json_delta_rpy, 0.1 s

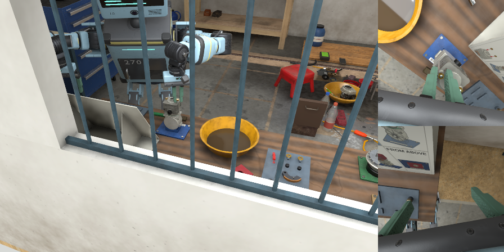R 495 -284 167, -1 -1 -100, 0 -100 1, 110. L 599 215 177, 0 -1 -100, 16 -99 1, 15. Base. Camera 1686 265 846, -80 0 -60, 0 100 -1

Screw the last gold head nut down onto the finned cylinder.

{"left": {"position": {"x": -0.1, "y": 1.6, "z": -0.2}, "rotation": {"roll": 0.0, "pitch": 0.0, "yaw": 6.8}, "grip": 0.22}}
